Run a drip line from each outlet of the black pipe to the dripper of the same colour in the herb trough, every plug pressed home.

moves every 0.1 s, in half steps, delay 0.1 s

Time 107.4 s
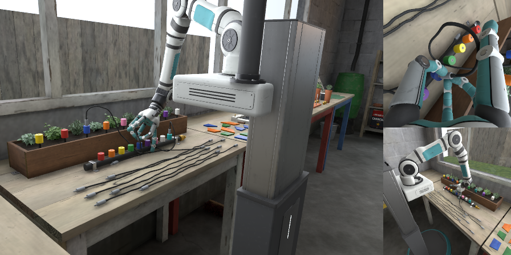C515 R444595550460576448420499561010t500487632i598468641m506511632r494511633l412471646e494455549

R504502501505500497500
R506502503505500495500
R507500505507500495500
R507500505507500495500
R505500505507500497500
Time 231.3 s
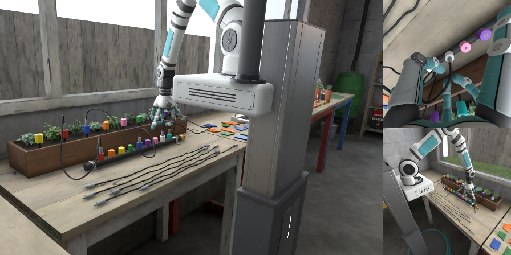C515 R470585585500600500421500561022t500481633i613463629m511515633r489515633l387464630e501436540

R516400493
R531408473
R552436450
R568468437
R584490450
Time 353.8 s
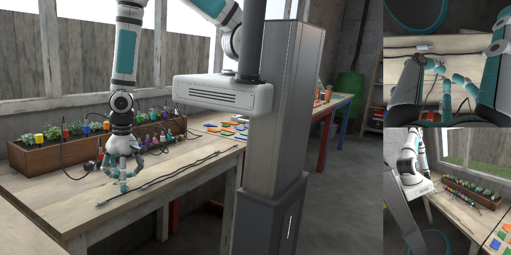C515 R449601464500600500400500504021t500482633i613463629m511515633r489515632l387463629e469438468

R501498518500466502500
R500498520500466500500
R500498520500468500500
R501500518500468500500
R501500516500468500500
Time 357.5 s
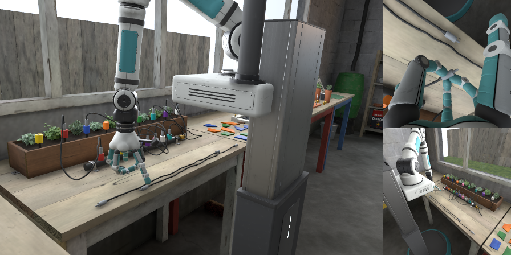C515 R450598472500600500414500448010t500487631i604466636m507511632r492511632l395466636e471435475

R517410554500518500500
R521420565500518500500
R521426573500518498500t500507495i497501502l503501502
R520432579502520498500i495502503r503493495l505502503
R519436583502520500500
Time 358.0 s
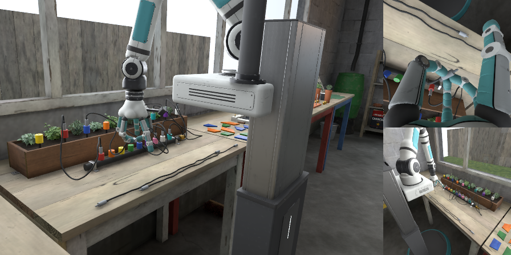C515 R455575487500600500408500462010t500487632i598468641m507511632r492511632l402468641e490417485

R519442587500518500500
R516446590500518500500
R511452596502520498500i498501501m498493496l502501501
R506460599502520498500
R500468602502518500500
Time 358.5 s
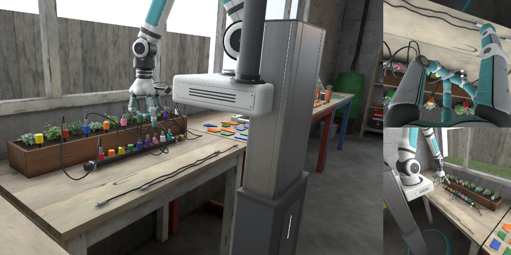C515 R459560511500600500402500479010t500487632i593470644m507511632r492511632l406470643e506409494

R494474601502518500500
R477478595502520500500i498500501l502500501
R454482587500520500500
R429488564500518498500
R411492541502518498500
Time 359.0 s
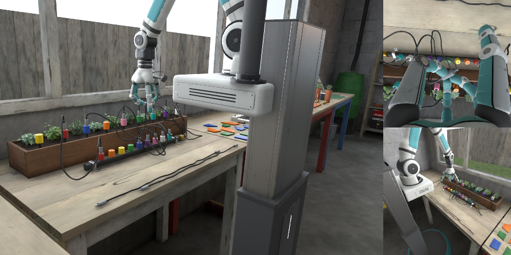C515 R453553536500600500400500497010t500487632i591470645m507511632r493511632l409470644e506410503

R401496521502518500500
R397498508502520502500
R398500502500520502500
R398506502500518502500
R404520501500518502500
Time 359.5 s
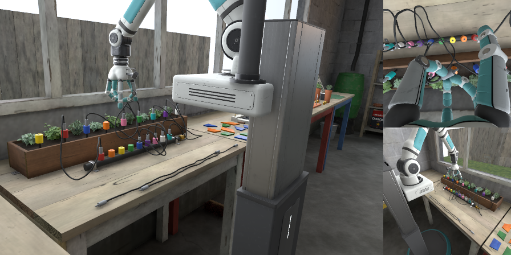C515 R427553542501600500401501514010t500487632i591470645m507511632r493511632l409470645e492420508

R415538499502518502500
R443560498502514502500
R474574497500510502500
R494572501r502492494
R502560502
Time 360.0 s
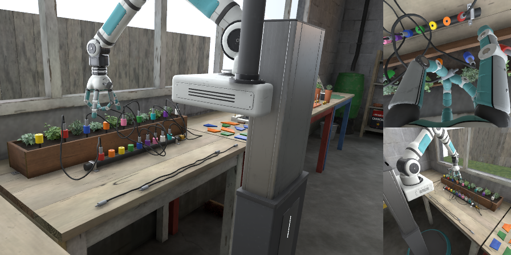C515 R407566542501600500404500528010t500487632i590470645m507511632r493511632l409470645e477435511

R502544500
R504532499
R504516499
hold
Rm499493496
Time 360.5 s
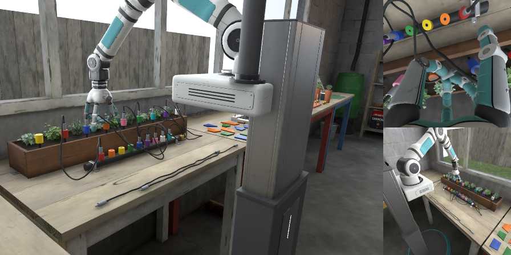C515 R407577542500600500404500529010t500487632i590470645m507511632r492510632l409470645e473441513

hold
hold
hold
R506508503500502500500
R507516505500504500500t500506496r502493494
R507518507
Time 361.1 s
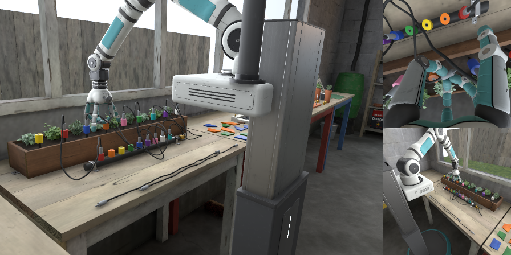C515 R407578542500600500404500529010t500487632i590470645m507511632r492510632l409470645e473442513

R505516505m499493496r502494495
R505516507r501494497
R505514507r499495499
R505510507m499493495
R503504505
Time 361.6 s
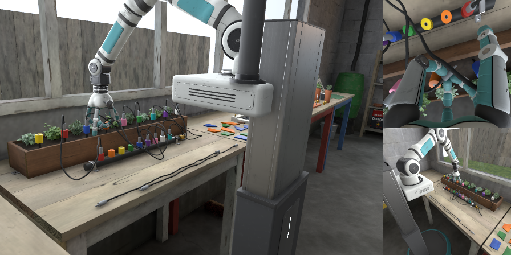C515 R408582543500600500405500530010t500487632i590470645m508511633r494510629l409470645e471444514

R502480500m496494495r502496498
R503454494502500500500
R515428495509500497500t500505497m497496496r502498498
R535416498518500493500
R560424505524500492500
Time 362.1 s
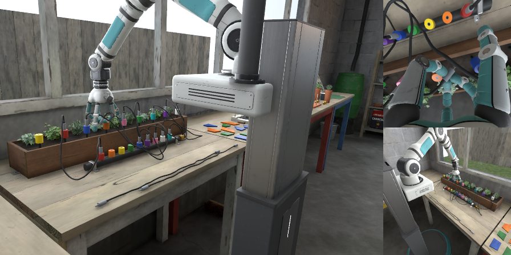C515 R409575543501600503405500530010t500487632i590470645m507511633r493510631l409470645e474439512

R584448509526500491500m497495496r502496497
R598484510526500491500t500506496r503496497
R601516506526500491500m496494495r503495496
R585550501528500491500
R563570499528500491500
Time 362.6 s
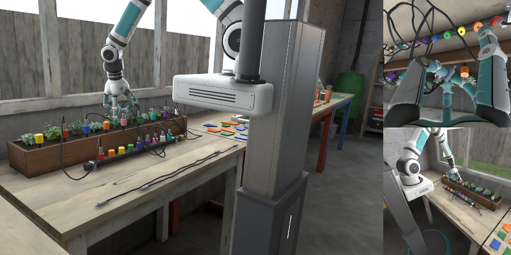C515 R430565545508596526405500530010t500487632i590470645m507511633r493511632l409470645e484425505

R535580498528500491500
R514578499528500491500
R505568497528500491500
R504556499526500491500
R504542499523500494500m497495496r503496497
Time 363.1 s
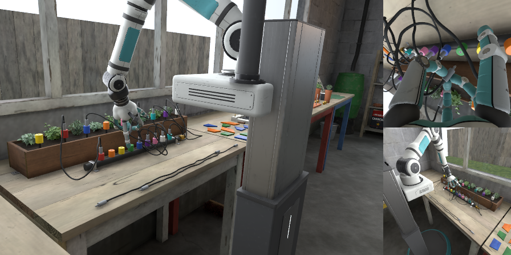C515 R439585546516586549405500530010t500487632i590470645m507511632r493511631l409470645e471439503

R504530499519500495500t500504497m498495497r502497498
R502514498
hold
hold
hold
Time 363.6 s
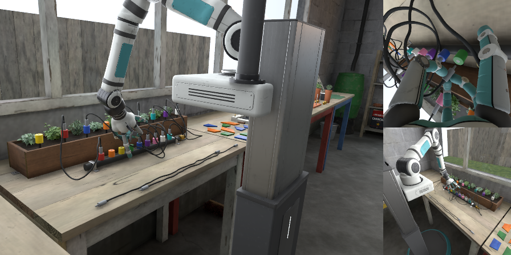C515 R439592546519578560405500530010t500487632i590470645m507511633r493511632l409470645e464448500

hold
R504508503505500505500
R504516503508502510500
R504518501
R502512500504500503500
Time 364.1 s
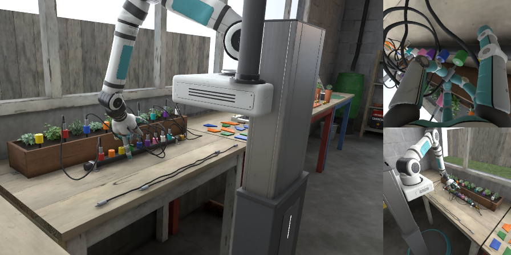C515 R439593546517576562405496531010t500487632i590470645m507511633r493511632l409470645e463450500

R502508500
R504506499
R503504496494500501500
R501502494487500504500t500505497
R499500494487500504500m498495496r503496497
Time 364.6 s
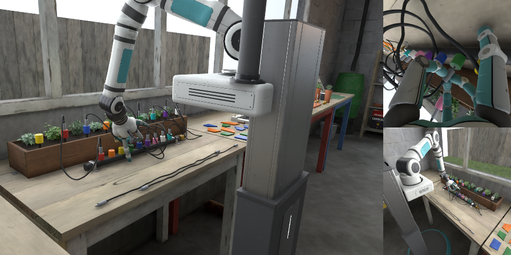C515 R439596546516577562405495531010t500488631i590470645m507511632r492511632l409470645e462451500

R499500494487500504500t500506497
Rm498494496
R502500498
R502500498
hold
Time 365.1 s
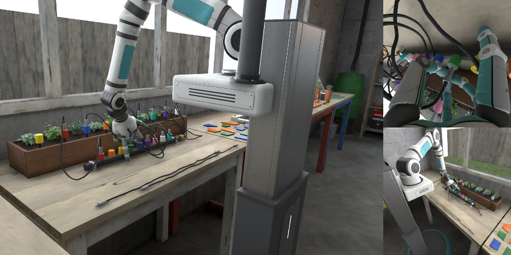C515 R439596545514582556405495531009t500488631i590470645m506512632r493509631l409470645e464449501

hold
hold
hold
R504504501t500506496m497493495r503496497
R506506503t500507495m496492494r503496496
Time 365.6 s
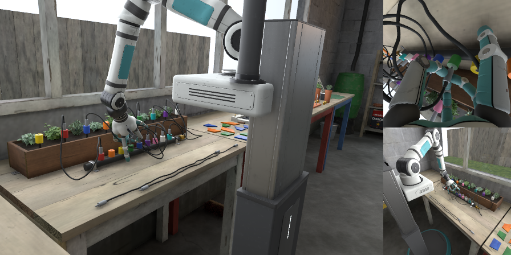C515 R439596544514582556405495531008t500488631i590470645m506512632r493509631l409470645e464449501

R506508503
R504510501
hold
hold
hold
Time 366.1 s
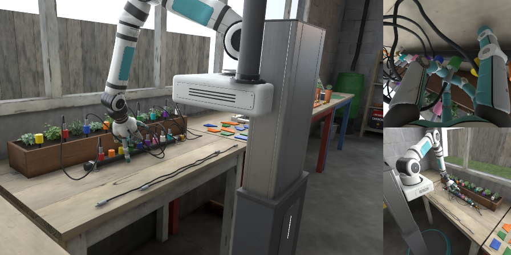C515 R439597545515582556405495531007t500489630i590470645m505512631r493508630l408470644e464450501

hold
hold
hold
hold
R504502501487506506500
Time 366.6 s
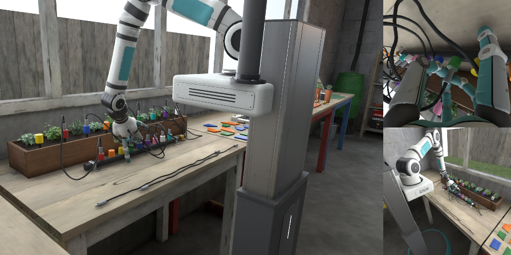C515 R439597545515582556405495531007t500489630i590470645m505512631r493508630l408470644e464450501

R504498503474514511500t500505497i504499498m498494497r503498498l498499499
R502494502469516515500t500501499i511497493m501497499r500502501l490497493
R502490500469518515500t500497501i516495490m503500500r498505502l485494489
R504486499467518514500t500496501m503501500r497505502l486494488
R504484499467518516500t500496501i512496491m503502500r498504502l487492488
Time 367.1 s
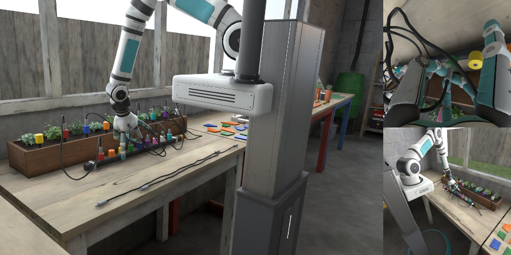C515 R439596544512593535410495544011t500486632i602467638m507512632r492510631l397470638e468445507

R508484499467520516500i507498494l490491490
R512486500467520516500m501501501l491489490
R514490501467520514500i504499496l491486489
R514492499469522515500t500501499l491484487
R517498497477518512500l489482485
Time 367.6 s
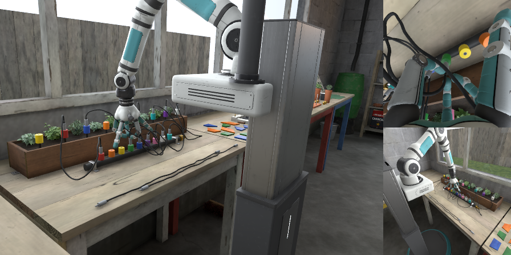C515 R437592543504600508417498555017t500483633i610464632m510513633r491512632l391474634e476439515

Ri504499496l490481484
Rt500502499i503499497l490480484
R521510494491510503500l489478482
Rl489477481
Ri504499496l489477480
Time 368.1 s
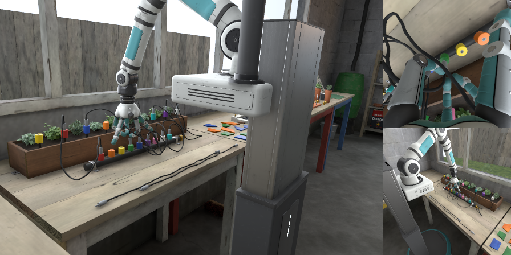C515 R436590543501600504418499557017t500483633i610464632m510513633r491512632l389472633e478438518

Rl488477479
R523510494t500502499l488477478
Rl488477477
Rl487477476
Rl488480476
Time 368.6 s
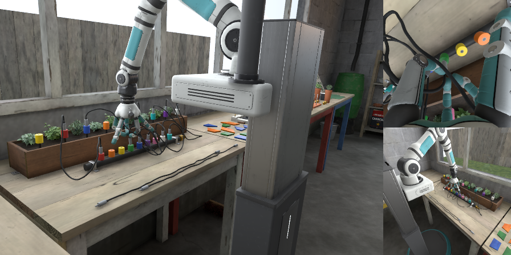C515 R438591543502600502418500557016t500485632i611464631m510513633r491512632l385455624e478438518

Rt500499500l498504500
Rl502514509
Rt500499501l504515510
Rl505510509
Rl504505505
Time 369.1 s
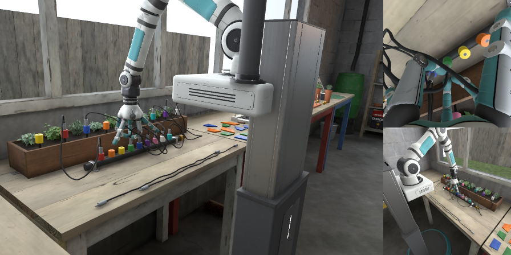C515 R439592543500600500421500561016t500484632i611464631m510513633r491512632l385460625e479438519

hold
hold
hold
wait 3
Rt500504500i502499498m498497500r502498501
Rt500505500m497495500r503497501
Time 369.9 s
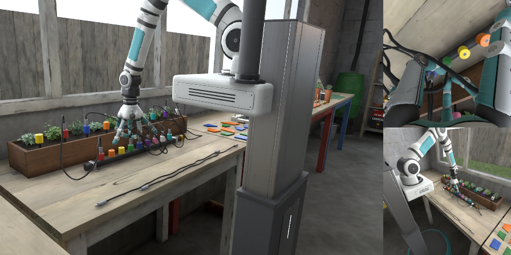C515 R439592543500600500421500561016t500484633i611464631m510513633r491512632l387463629e478438519

R502500500t500505499r503496500
Rt500500499m497495499r503495499
Rt500499500m496495499r503495499
Rm499500499r503496500
Rr504495501
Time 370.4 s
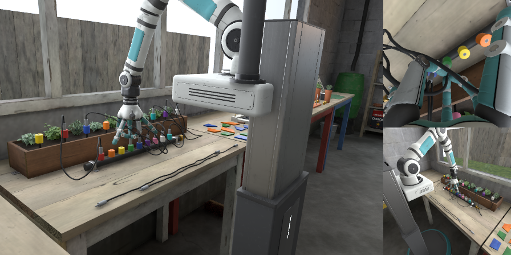C515 R439592543500600500421500561006t500487632i612464630m507508634r494507633l387463629e478438519

Rt500503498i500500499m496497497r503497497l500501501
Ri499500501m496496497l502501502
Rt500504497i498500502r503498495l504502504
Ri499500501l505502505
Rm496497498l505502504
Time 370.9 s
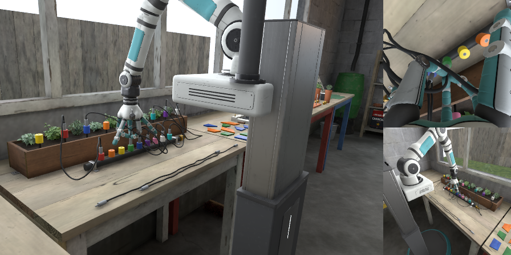C515 R438592543500600500421500561004t500488632i610464632m506507632r494506633l389464631e478438519

Rt500504498i499501501l505501504
R504500501t500504497i498501502m496496497r504497496l502501502
R504504499t500505497r505497496l503501502
R504510499t500505496i498500502r505496495l503501502
R504518499t500506496m495495496l501500501
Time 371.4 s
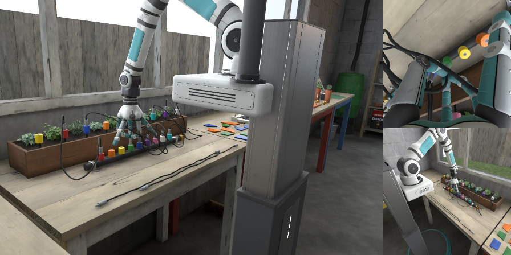C515 R439592543500600500421500561004t500488632i608465634m506506632r493506633l395466636e478438519

R507524497r506495495l502501501
R507524497t500507496m495494496
Rr507494494l501500500
Rt500507496i499501501m494493496l501500501
hold
Rt500508495m494492495r508493493l503501502
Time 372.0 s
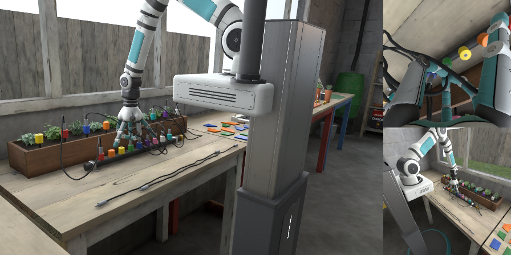C515 R439594543499600501421499561004t500488631i607465635m506507631r493506633l397467637e477440520

hold
Rt500509494i499500501m493492494r508492492
R507512497t500508495i500499500m494493495r507494493l499500499
R504504499t500502498i503499497m498499498r503500496l494498496
R502500498t500496501i505499496m503506501r498506499l489496492
Rt500493502m505508502r496509500l489496491
R500492498498500502500t500492502i505499496m506509502
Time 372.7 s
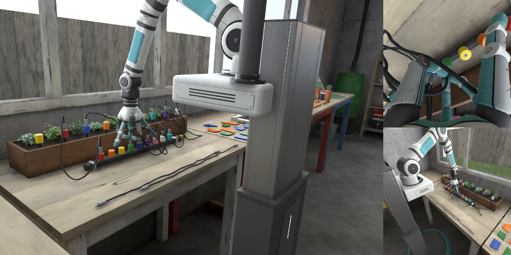C515 R439594543500600500421500561005t500488630i606466635m506508630r493507632l395466636e478440520

R498480498495500503500t500494502i504498496m503505501l497499497
R498462500490500508500t500498500i503498497l496499496
R498448500483500513500l496499496
R498434500479500516500t500501500i503499497
R498420500476500520500i502500498l496499496
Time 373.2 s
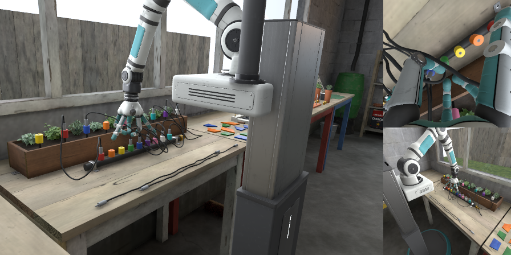C515 R437587542495600493421500561022t500481633i611464631m511515632r489515633l390464632e482435520

R501410496476500520500i501500499
R504406489476500518500i502500498l496499496
R509406481477498516500
R513406476481498513500
R515416474488500508500
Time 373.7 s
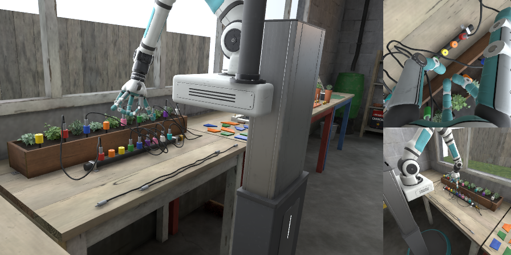C515 R437564539478594473421500561021t500481633i611464631m511515632r489515633l389464631e496422519

R513430476
R509454483
R505480493
hold
hold
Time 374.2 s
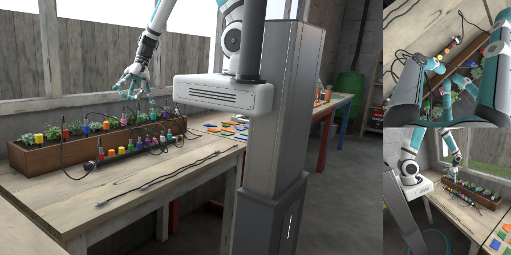C515 R439549534475591468421500561021t500481633i611464631m511515632r489515633l389464631e505414512

R504498501
hold
R504496501
hold
hold
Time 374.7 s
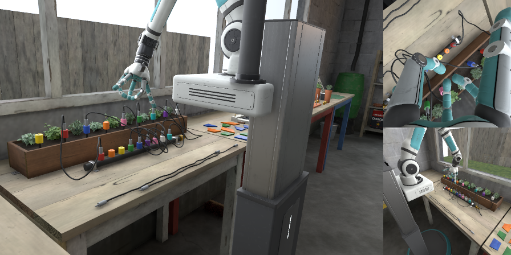C515 R439548534475591468421500561021t500481633i611464631m511515632r489515633l389464631e506413512

hold
R506502481505500497500
R508504459510500492500
R508506432512500490500
R509510414514502490500
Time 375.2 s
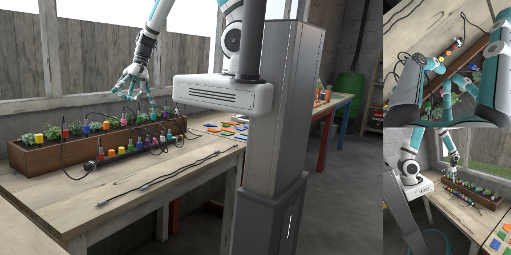C515 R440549528479594472421500561021t500481633i611464631m511515632r489515633l389464631e506412509

R512512403512502492500
R510512398512500492500
R510514398512500490500
R511516396512500490500
R511520396510500490500
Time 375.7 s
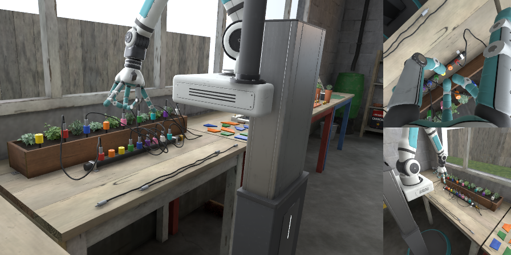C515 R442553502487598484421500562021t500481633i611464631m511515632r489515633l389464631e506409495

R508526400510502492500
R505534403512502492500
R503542405512500490500
R500548409510500490500
R498554412510502492500
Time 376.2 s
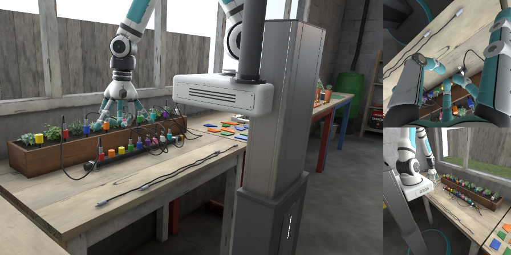C515 R444563476496600496421500562021t500481633i611464631m511515632r489515633l389464631e499411482

R497558414507502495500
R497562416
R498566424
R496572432
R496574442
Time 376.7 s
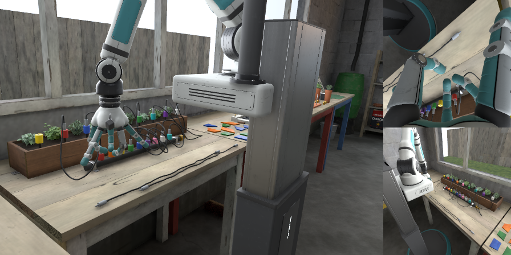C515 R442580454500600500422500562021t500481633i611464631m511515632r489515633l389464631e484423467

R496572455
R498566469
R499556482
R498542487
R499528492500500500500
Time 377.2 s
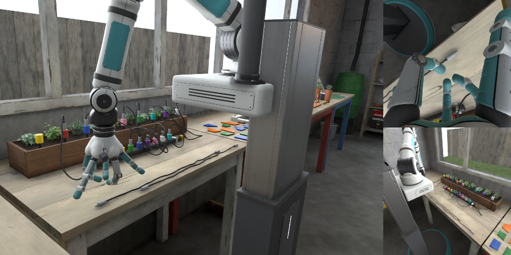C515 R441598444500600500422500562021t500481633i611464631m511515632r489515633l389464631e473438457

R501514496
hold
hold
R504498503
hold
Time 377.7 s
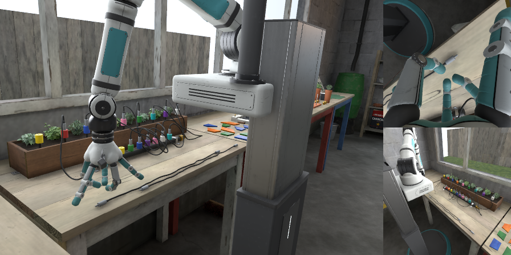C515 R441601443500600500422500562021t500481633i611464631m511515632r489515633l389464631e471441455

hold
hold
R500500502
hold
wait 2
R501510496500498500500
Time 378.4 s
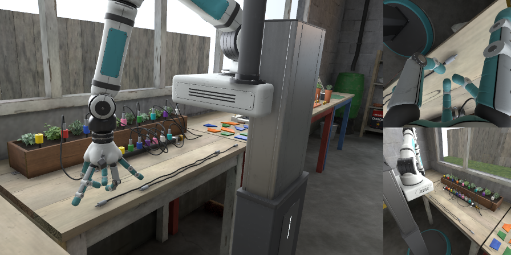C515 R440601444500600500422500562021t500481633i611464631m511515632r489515633l389464631e471442455

R499524494500496500500
R497536491500494500500
R496538491498494500500
R499534494498494502500
R501528496500496502500
